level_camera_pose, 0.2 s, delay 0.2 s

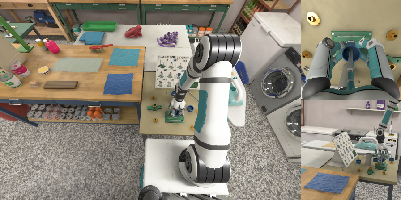R 200 848 427, 2 99 -17, -57 15 81, 49, tips 0 -31 146, 30 -10 146, 19 26 146, -19 27 146, -30 -10 146. Base. Camera 938, 0 84 54, 100 0 0
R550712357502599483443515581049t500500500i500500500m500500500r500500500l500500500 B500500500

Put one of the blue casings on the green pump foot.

R550719357502599483443515581034t500509497i488504495m492490495r509490495l511504496
